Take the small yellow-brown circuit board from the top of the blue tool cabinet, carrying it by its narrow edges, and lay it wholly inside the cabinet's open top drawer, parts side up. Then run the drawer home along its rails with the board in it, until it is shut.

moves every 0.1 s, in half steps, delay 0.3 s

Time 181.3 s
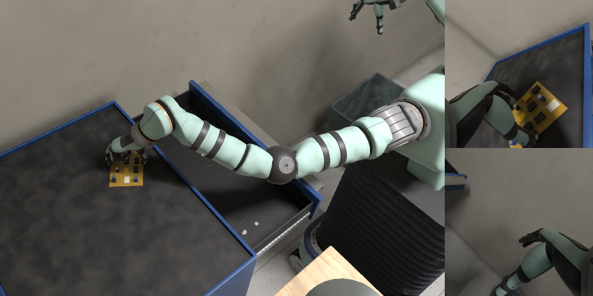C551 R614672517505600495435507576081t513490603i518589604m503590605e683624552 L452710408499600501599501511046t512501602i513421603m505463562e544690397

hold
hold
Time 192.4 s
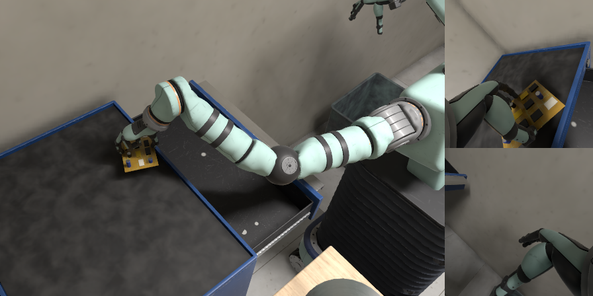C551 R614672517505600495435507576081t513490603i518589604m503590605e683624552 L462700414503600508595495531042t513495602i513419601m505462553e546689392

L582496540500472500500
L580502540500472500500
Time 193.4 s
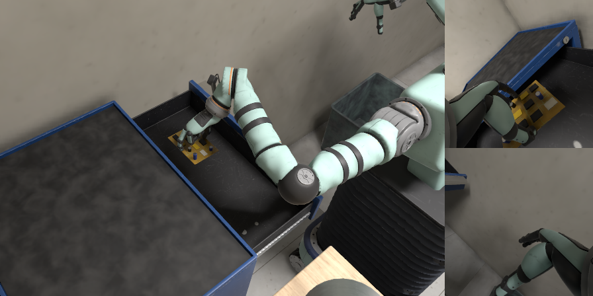C551 R614672517505600495435507576081t513490603i518589604m503590605e683624552 L493717430494600506576501565042t512495602i513419601m505462553e553691381

L504556499
L504540499
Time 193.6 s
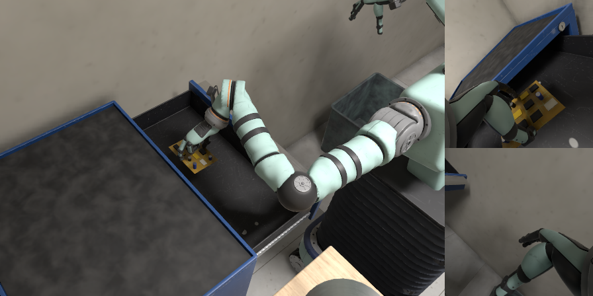C551 R614672517505600495435507576081t513490603i518589604m503590605e683624552 L493727431495600506576500565042t512495602i513419601m505462553e554698381

L504530499
L502524500
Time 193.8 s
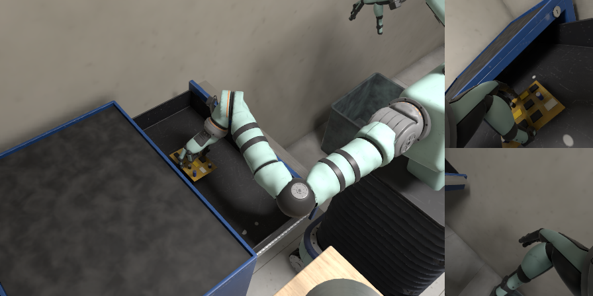C551 R614672517505600495435507576081t513490603i518589604m503590605e683624552 L493735431495600506576500565042t512495602i513419601m505462553e555702381

L502512500
Lt500492498
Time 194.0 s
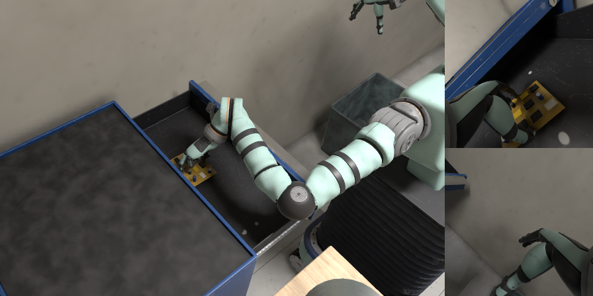C551 R614672517505600495435507576081t513490603i518589604m503590605e683624552 L493739431495600506576500565042t512495602i513419601m505462553e555704381

hold
hold
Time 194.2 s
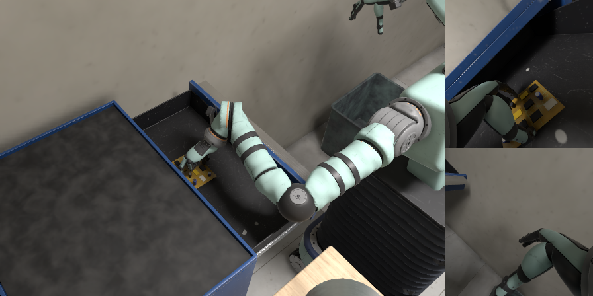C551 R614672517505600495435507576081t513490603i518589604m503590605e683624552 L493741431495600506576500565042t511495602i513419601m505462553e555705381

Lt500496499i500509500
Lt500499500i500499500
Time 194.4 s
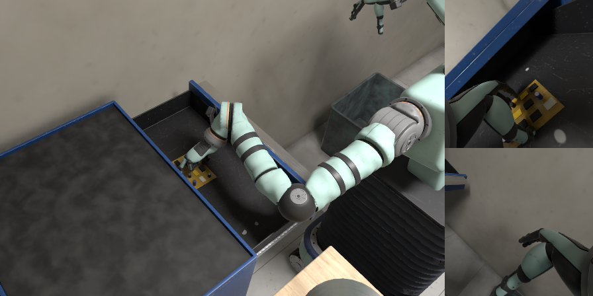C551 R614672517505600495435507576081t513490603i518589604m503590605e683624552 L493742431495600506576500565042t512495602i513419601m505462553e556705381

Lt500501501i500499501
Lt499502503i500498503
Lt500502503i500497503
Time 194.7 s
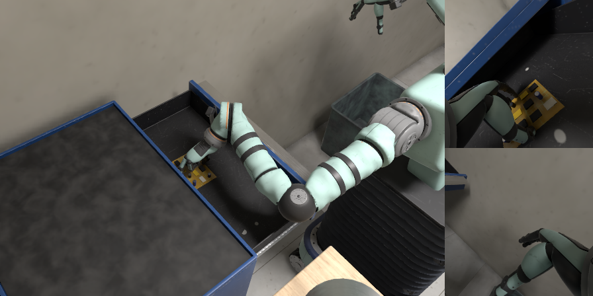C551 R614672517505600495435507576081t513490603i518589604m503590605e683624552 L493742431495600506576500565042t512495602i513418601m505462553e556705381

Lt500504503i500497502
Lt499512501i500495500m500501504
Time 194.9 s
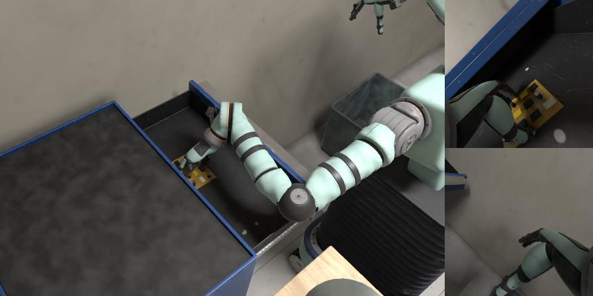C551 R614672517505600495435507576081t513490603i518589604m503590605e683624552 L493741431495600506576500565042t512494603i513417603m505462553e555705381

Lt501515499i500498500m500501506
Lt502519496m500501506
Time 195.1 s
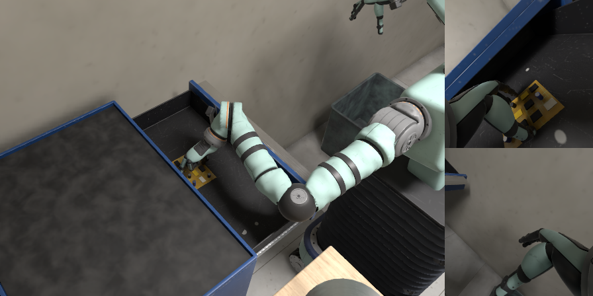C551 R614672517505600495435507576081t513490603i518589604m503590605e683624552 L493741431495600506576500565043t512494605i513414604m505462553e555705381

L504504500t502514495m500500505
Li500501500m500500504
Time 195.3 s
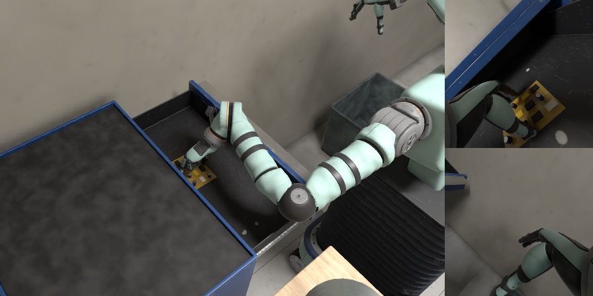C551 R614672517505600495435507576081t513490603i518589604m503590605e683624552 L493741430495600507576499565052t512502605i513411604m505464556e555705381

Lt501504498
L504496499t502500500i499502501
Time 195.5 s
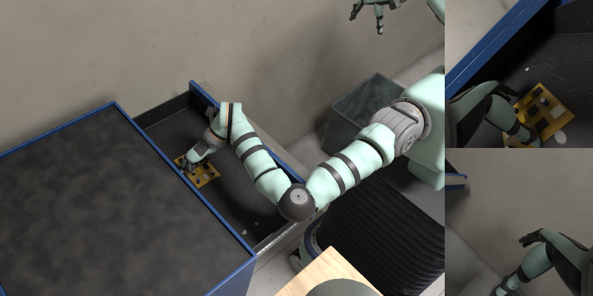C551 R614672517505600495435507576081t513490603i518589604m503590605e683624552 L493742431495600506576500565062t513512602i513411604m505464560e556705381

L502492498t501497501i499503501
L502488500t500495502
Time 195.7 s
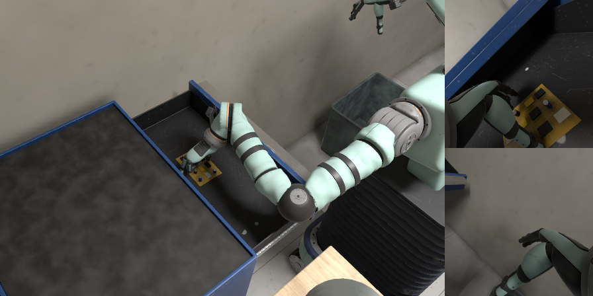C551 R614672517505600495435507576081t513490603i518589604m503590605e683624552 L493742431495600506576500565066t514516601i513411604m505464562e556705381

L504482500t500495503i500503501
L504466500i500501500e493488505
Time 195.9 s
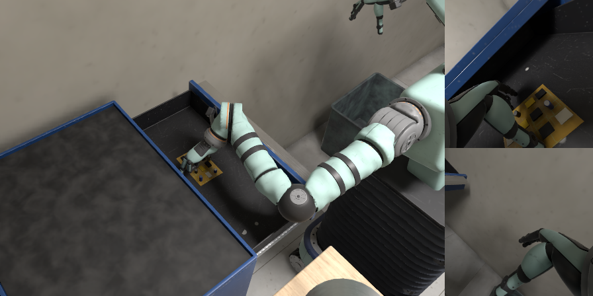C551 R614672517505600495435507576081t513490603i518589604m503590605e683624552 L493742430495600506576500565065t515515601i513412604m505464562e556705381

L502446498t499497501i500499500e492476503
L502424498t498498501e487458504
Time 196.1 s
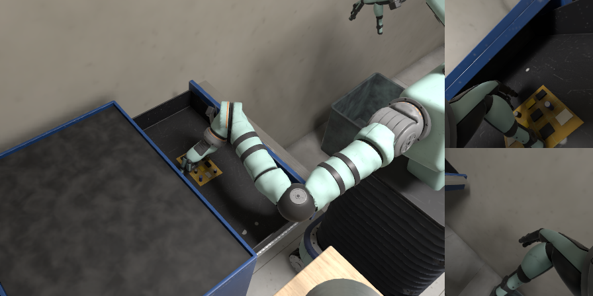C551 R614672517505600495435507576081t513490603i518589604m503590605e683624552 L493740431495600506576500565061t515512603i512414605m505464562e555704381

L504404499t498499500e488440502
L506394501e487426504
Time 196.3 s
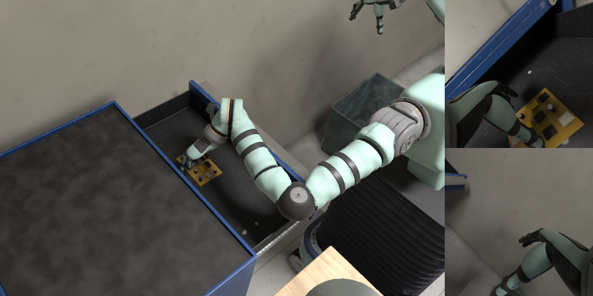C551 R614672517505600495435507576081t513490603i518589604m503590605e683624552 L493735431494600506576500565058t515510604i513414605m505464562e555701381

L508392503500500498500e489422509
L522402517503502494500e495424511
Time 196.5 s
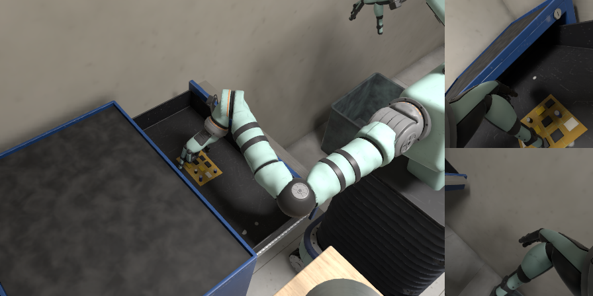C551 R614672517505600495435507576081t513490603i518589604m503590605e683624552 L493725431494600506576500565059t513509604i512413604m505464562e554695381

L546422534505506489500e499424510
L568452549506512483500e500432514
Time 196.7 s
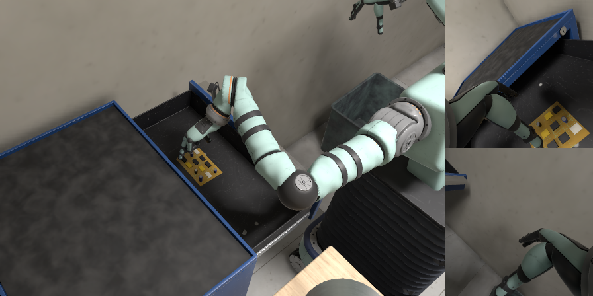C551 R614672517505600495435507576081t513490603i518589604m503590605e683624552 L493714431495600506576500565058t513509603i513413604m505464562e553687381

L579476560509514479500e500446516
L583490565509514479500e500452518
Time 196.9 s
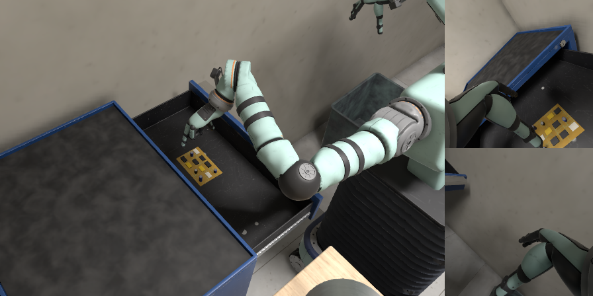C551 R614672517505600495435507576081t513490603i518589604m503590605e683623552 L498705435499600508578496563058t513509604i513413604m505464562e553678382

L583494563509514477500
L585494563511514477500
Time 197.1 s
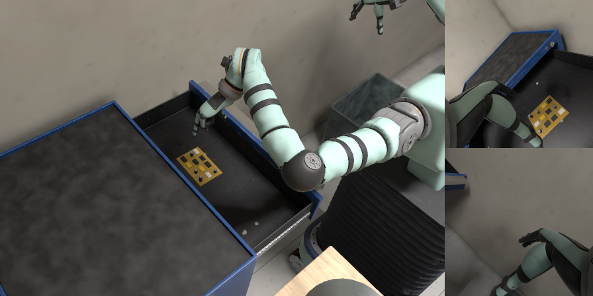C551 R614672517505600495435507576081t513490603i518589604m503590605e683624552 L507702442507599511580488558058t513509604i513413604m505464562e553672384

L585494563511514477500
L585494563511514477500
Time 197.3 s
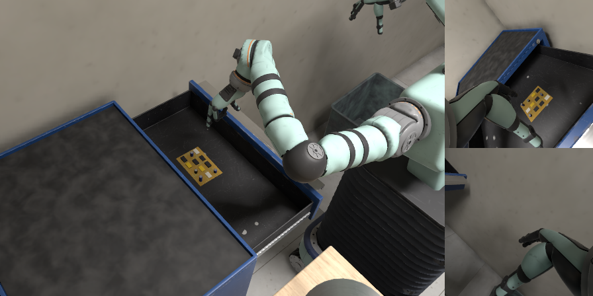C551 R614672517505600495435507576081t513490603i518589604m503590605e683624552 L515702449515598513582480554058t513509604i513413604m505464562e553667386

L585494565511514477500
L581500564511514477500
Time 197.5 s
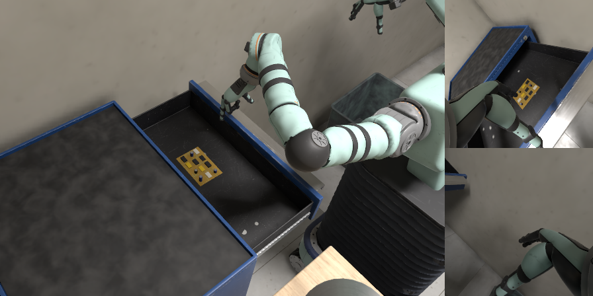C551 R614672517505600495435507576081t513490603i518589604m503590605e683624552 L525702456524596515583472548058t513509604i513413604m505464562e554660389

L577510560511512479500
L565534548508510485500
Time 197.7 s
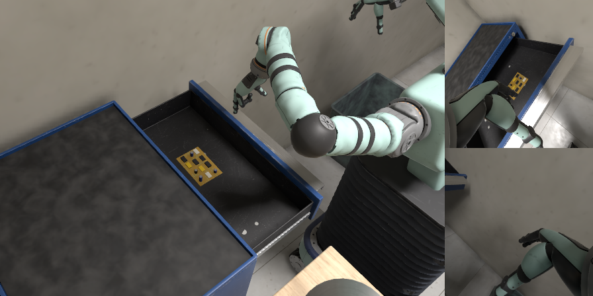C551 R614672517505600495435507576081t513490603i518589604m503590605e683624552 L534701463532593517583464543058t513508604i512413604m505464562e556651393

L542564531505506491500e494490535
L522576517e486504529
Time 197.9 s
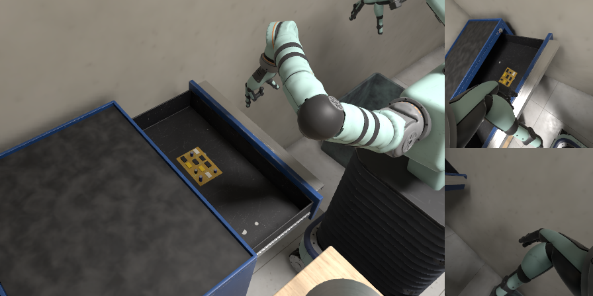C551 R614672517505600495435507576081t513490603i518589604m503590605e683624552 L543703470540590518582456538057t513508604i513413604m505464562e558645398

L509570505
L504548500
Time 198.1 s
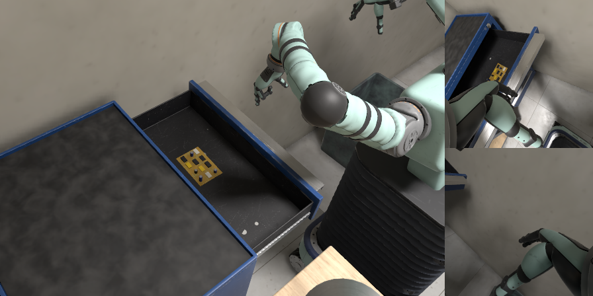C551 R614672517505600495435507576081t513490603i518589604m503590605e683624552 L548710474543588518581453536058t513508604i512413604m505464562e558643402

L504520499
hold
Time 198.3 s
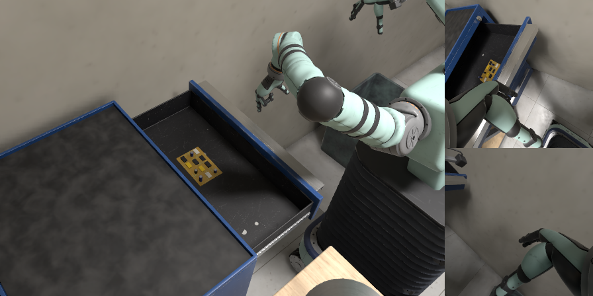C551 R614672517505600495435507576081t513490603i518589604m503590605e683624552 L549718475544588518581452535058t513509604i512413604m505464562e556643405

hold
hold
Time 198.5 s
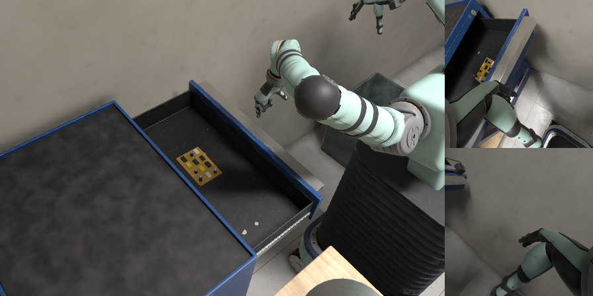C551 R614672517505600495435507576081t513490603i518589604m503590605e683624552 L549721475544588518581452535058t513509604i512413604m505464562e556643405

hold
hold
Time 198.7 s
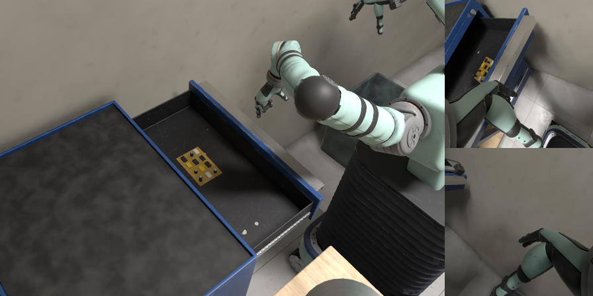C551 R614672517505600495435507576081t513490603i518589604m503590605e683624552 L549721475544588519581452535058t513509604i512413604m505464562e556644405

L500498500
hold
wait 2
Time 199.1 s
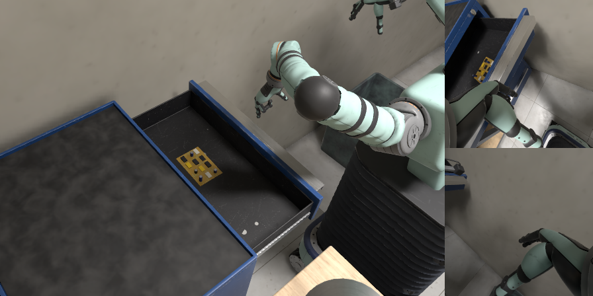C551 R614672517505600495435507576081t513490603i518589604m503590605e683624552 L549721475544588519581452535058t513509604i512413604m505464562e556644405

L480496479
L459496461500500502500
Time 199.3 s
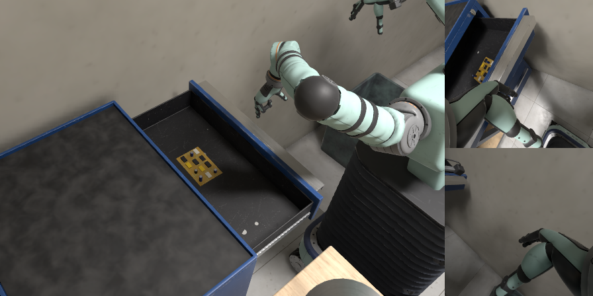C551 R614672517505600495435507576081t513490603i518589604m503590605e683624552 L549721475544588519580452535058t513509604i512413604m505464562e556644405

L455500458497498506500
L461502461495496511500
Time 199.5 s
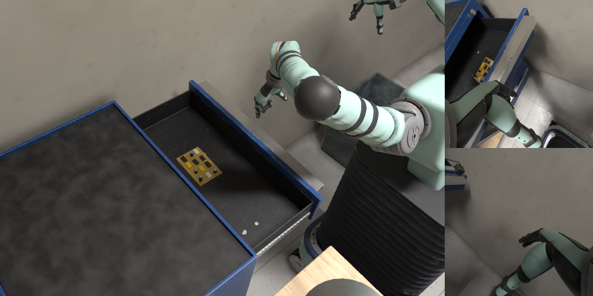C551 R614672517505600495435507576081t513490603i518589604m503590605e683624552 L547721474544588519581452535058t513509604i512413604m505464562e555645403

L451502454492494517500
L440504444490494519500i499494498
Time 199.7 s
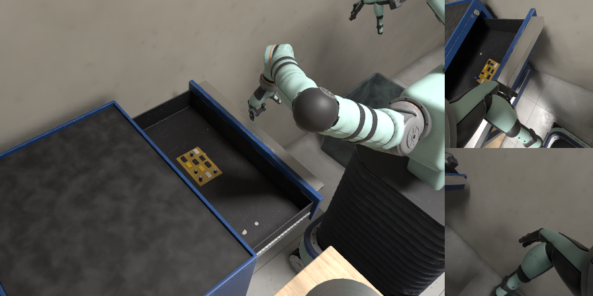C551 R614672517505600495435507576081t513490603i518589604m503590605e683624552 L541721469543588519581453535056t513509604i513416605m505464562e555649398

L430506435489492523500i498492497
L426508430489492525500
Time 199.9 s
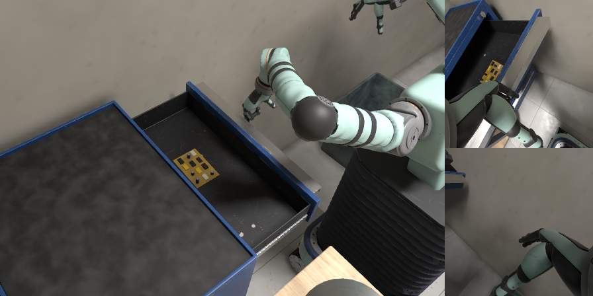C551 R614672518505600495435507576081t513490603i518589604m503590605e683624552 L536722465537591517583459538055t513509604i514418606m505464562e554652395

L424508428487492525500i498492497e498560464
L424508428487490525500i499490496e503546472
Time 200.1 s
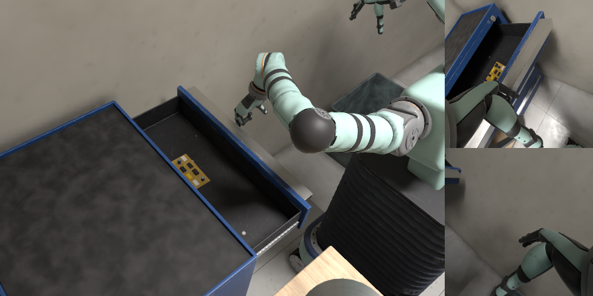C551 R614672518505600495435507576081t513490603i518589604m503590605e683624552 L528722458529595514585468542056t513509603i514417606m505464562e554659390

L426508428485490524500e505540476
L426508430485492524500i499488495e504536482
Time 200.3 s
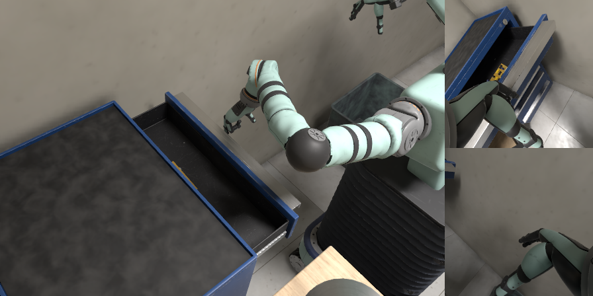C551 R614672517505600495435507576081t513490603i518589604m503590605e683624552 L519724451520597511586477545055t513509603i513419606m505464562e553667385

L431506435487494521500i498488495e506530483
L441504442490494515500
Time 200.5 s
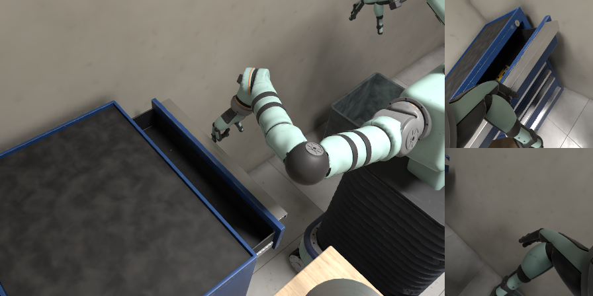C551 R614672517505600495435507576081t513490603i518589604m503590605e683624552 L511725443512599507586487549056t513509603i513417606m505464562e554672382

L455500458495496509500i499488495
L471496472
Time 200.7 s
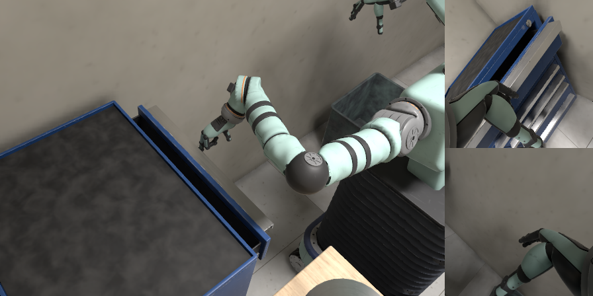C551 R614672517505600495435507576081t513490603i518589604m503590605e683624552 L502726436504600502586495551057t513509603i513415605m505464562e555677379

L482494482
L488494486i500501500
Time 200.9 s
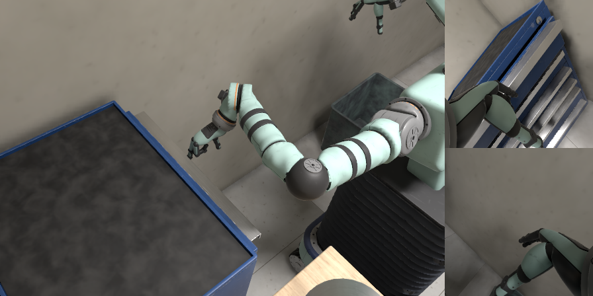C551 R614672517505600495435507576081t513490603i518589604m503590605e683624552 L497727431501600500585499553059t513509603i512411604m505464562e555679378

L491496489i501500500
L491498489i500497499
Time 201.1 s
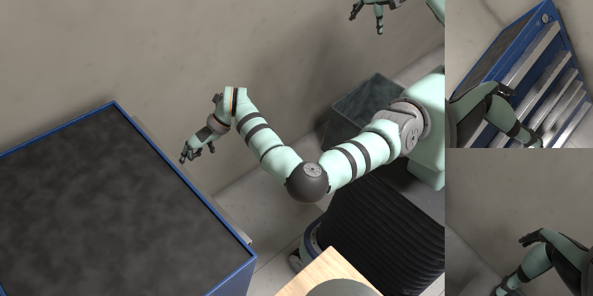C551 R614672517505600495435507576081t513490603i518589604m503590605e683624552 L494727429501600500585499553059t513509604i512409603m505464562e556680378

hold
Li500491497
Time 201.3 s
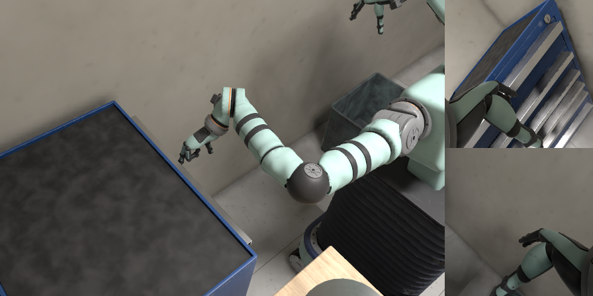C551 R614672517505600495435507576081t513490603i518589604m503590605e683624552 L493726428500600500585500553057t513509604i513415605m505464562e556680378

Li500489496
Li500488496
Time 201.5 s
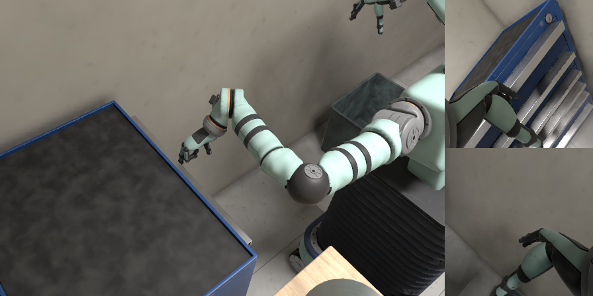C551 R614672517505600495435507576081t513490603i518589604m503590605e683624552 L492726427500600500585500553055t513509604i513419606m505464562e556681378

Li500487495
L502498498i500486495
L517496510i499485494
L533490524i499485494
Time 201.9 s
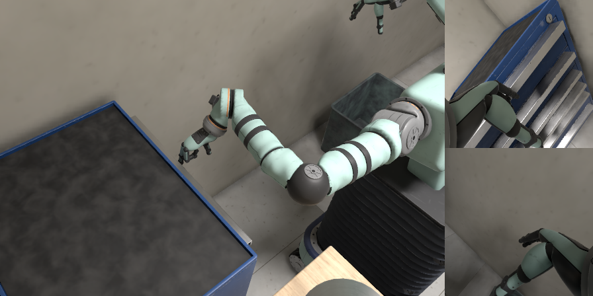C551 R614672517505600495435507576081t513490603i518589604m503590605e683624552 L492726427500600500585500553055t513509603i513419606m505464562e556681377

L548476538i500489495
L557464545i500501500
